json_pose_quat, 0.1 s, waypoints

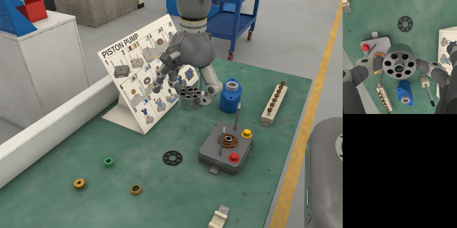R 449 -146 215, 0 1 -100, 93 -37 0, 53, tips 0 -39 167, 30 96 176, 0 36 167, -30 95 176. Base. Camera 270 418 609, 30 -73 -61, -93 -37 -1
{"arm": {"position": [0.449, -0.146, 0.215], "rotation": [0.001, -0.828, -0.560, -0.002], "gripper": 0.053, "thumb": [0.000, -0.039, 0.167], "index": [0.030, 0.096, 0.176], "middle": [0.000, 0.036, 0.167], "ring": [-0.030, 0.095, 0.176]}, "base": [0.000, 0.000, 0.000]}

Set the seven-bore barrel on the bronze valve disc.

{"arm": {"position": [0.417, -0.164, 0.219], "rotation": [0.003, -0.789, -0.615, -0.001], "gripper": 0.038, "thumb": [0.000, -0.016, 0.157], "middle": [0.000, 0.002, 0.151], "ring": [-0.030, 0.096, 0.176]}}
